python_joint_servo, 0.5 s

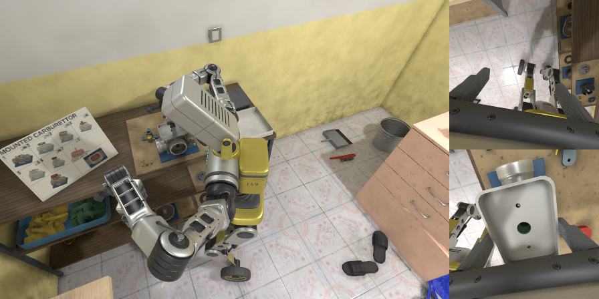R joints 127 73 -115 125 -76 93 26, 337 -293 181, 0 0 -100, 42 -91 0, 104. L joints -20 133 42 119 132 -83 49, 337 223 277, 0 0 -100, 0 -100 0, 110. Torso joints 421. Base. Camera 3 586 1057, 5 -64 -76, -100 -5 -1
right.servo_j([2.215, 1.273, -2.006, 2.186, -1.319, 1.623, 0.447])
right.gripper.move(0.104)
left.servo_j([-0.350, 2.322, 0.730, 2.070, 2.298, -1.441, 0.859])
left.gripper.move(0.110)
torso.move(0.421)
base.move(0.000, 0.000, 0.000)

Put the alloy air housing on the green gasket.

right.servo_j([2.209, 1.282, -2.008, 2.190, -1.327, 1.613, 0.443])
right.gripper.move(0.093)
